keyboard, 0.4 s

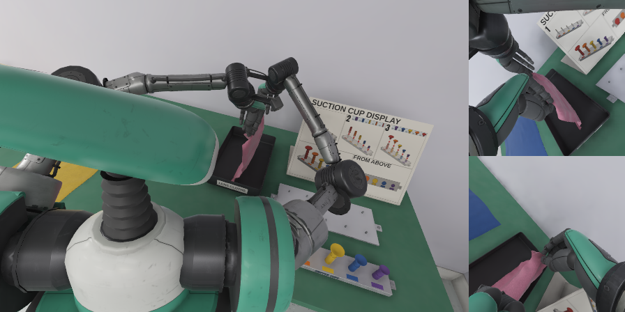R 142 415 715, 0 100 1, -1 -1 100, 0, tips 15 44 124, 21 57 125, 4 52 126, -12 49 122, -28 52 109. L 103 413 584, 0 100 1, -55 1 -83, 0, tips 14 -35 123, 20 -48 125, 4 -43 124, -12 -47 122, -28 -48 109. Base. Camera 619, 8 67 74, 99 -11 0

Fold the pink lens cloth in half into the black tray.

R> a40 r25 w12 e2 L> a41 r26 w13 q1
